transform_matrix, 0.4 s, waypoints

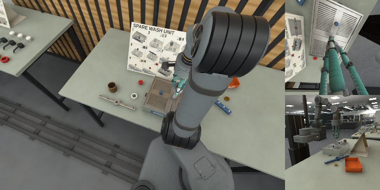R 412 155 998, 0 0 -100, -50 -87 1, 46. Base. Camera 2 192 1579, 46 17 -87, 35 -94 0
matrix: 0.866 -0.500 -0.004 0.412 -0.500 -0.866 -0.004 0.155 -0.002 0.006 -1.000 0.998; gripper: 0.046
base: 0.000 0.000 0.000

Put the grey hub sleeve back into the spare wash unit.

matrix: 0.866 -0.500 0.002 0.411 -0.500 -0.866 -0.002 0.155 0.003 0.000 -1.000 0.972; gripper: 0.036
